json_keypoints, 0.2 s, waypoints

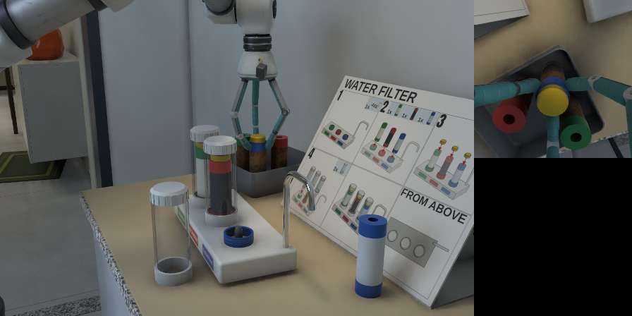R 647 -65 113, 0 0 -100, -69 73 0, 34, tips 0 -24 198, 20 11 199, -21 12 199. Base. Camera 235 -1075 409, 32 90 -29, 94 -34 -1
{"arm": {"points": [647.0, -65.3, 232.9, 665.9, -84.8, 113.0, 628.8, -45.5, 112.9], "thumb": [0.0, -23.6, 198.5], "index": [19.9, 11.3, 199.3], "middle": [-20.6, 11.9, 198.9]}, "base": [0.0, 0.0, 0.000]}

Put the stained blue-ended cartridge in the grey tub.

{"arm": {"points": [647.3, -64.9, 237.7, 667.1, -84.7, 117.7, 627.9, -44.6, 117.7], "thumb": [0.0, -24.0, 198.4], "index": [20.5, 11.6, 199.1], "middle": [-21.2, 12.3, 198.9]}, "base": [0.0, 0.1, 0.000]}
